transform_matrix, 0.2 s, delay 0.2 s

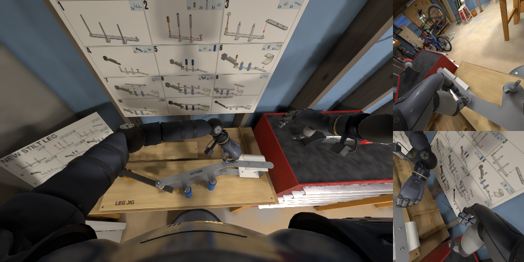R 419 -383 357, 24 0 -97, 81 55 21, 48, tips 15 15 124, 21 78 125, 3 78 125, -13 79 122, -28 81 109. L 390 -176 161, 1 0 -100, 46 89 0, 0, tips 29 -40 122, 15 -62 125, 6 -43 73, -10 -41 64, -21 -40 58. Base. Camera 125 -5 775, 59 -2 -81, -4 -100 0
right matrix: -0.538 0.806 0.245 0.419 0.832 0.555 0.003 -0.383 -0.133 0.205 -0.970 0.357; gripper: 0.048; thumb: 0.015 0.015 0.124; index: 0.021 0.078 0.125; middle: 0.003 0.078 0.125; ring: -0.013 0.079 0.122; little: -0.028 0.081 0.109
left matrix: -0.886 0.463 0.005 0.390 0.463 0.886 0.001 -0.176 -0.004 0.004 -1.000 0.161; gripper: 0.000; thumb: 0.029 -0.040 0.122; index: 0.015 -0.062 0.125; middle: 0.006 -0.043 0.073; ring: -0.010 -0.041 0.064; little: -0.021 -0.040 0.058
base: 0.000 0.000 0.000

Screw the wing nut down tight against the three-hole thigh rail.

right matrix: -0.484 0.806 0.341 0.473 0.851 0.524 -0.029 -0.339 -0.202 0.276 -0.940 0.350; index: 0.021 0.079 0.125; little: -0.027 0.081 0.110
left matrix: -0.877 0.480 0.000 0.386 0.480 0.877 0.004 -0.174 0.002 0.004 -1.000 0.160; gripper: 0.006; thumb: 0.015 -0.033 0.124; index: 0.016 -0.063 0.126
